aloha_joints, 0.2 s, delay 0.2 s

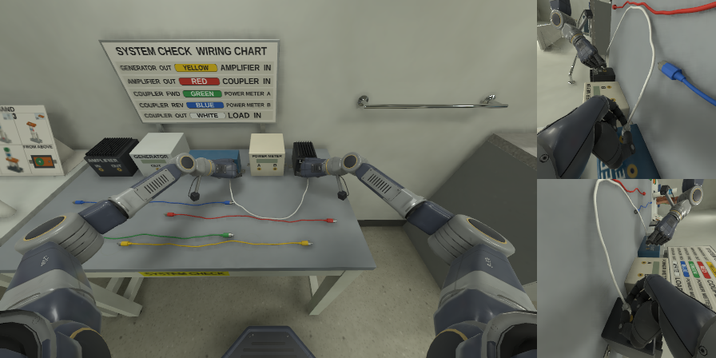R joints 40 70 -83 62 105 -39 -103, 690 -160 41, 70 2 -72, -2 100 0, 3, tips 17 33 107, 18 58 108, 6 46 62, -10 43 56, -22 42 50. L joints 41 72 -87 63 107 -38 -102, 685 160 40, 69 -1 -72, 2 100 0, 3, tips 17 -34 107, 18 -58 109, 6 -45 63, -10 -43 55, -22 -41 51. Torso joints 519. Base. Head 0 44. Camera 117 0 564, 72 0 -70, 0 -100 0
[0.709, 1.248, -1.513, 1.106, 1.859, -0.657, -1.780, 0.03, 0.017, -0.034, 0.107, 0.018, -0.058, 0.109, 0.006, -0.045, 0.063, -0.010, -0.043, 0.055, -0.022, -0.041, 0.051, 0.690, 1.222, -1.456, 1.075, 1.829, -0.689, -1.802, 0.04, 0.017, 0.033, 0.107, 0.018, 0.058, 0.108, 0.006, 0.046, 0.062, -0.010, 0.043, 0.056, -0.022, 0.042, 0.050, 0.519, 0.000, 0.000, 0.000, 0.001, 0.767]

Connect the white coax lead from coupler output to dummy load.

[0.673, 1.249, -1.482, 1.043, 1.884, -0.694, -1.820, 0.00, 0.018, -0.043, 0.103, 0.020, -0.048, 0.103, 0.006, -0.045, 0.063, -0.010, -0.044, 0.055, -0.021, -0.041, 0.051, 0.652, 1.228, -1.430, 1.010, 1.855, -0.729, -1.835, 0.00, 0.018, 0.043, 0.102, 0.020, 0.048, 0.102, 0.006, 0.046, 0.062, -0.011, 0.043, 0.056, -0.022, 0.042, 0.050, 0.519, 0.000, 0.000, 0.000, 0.001, 0.767]
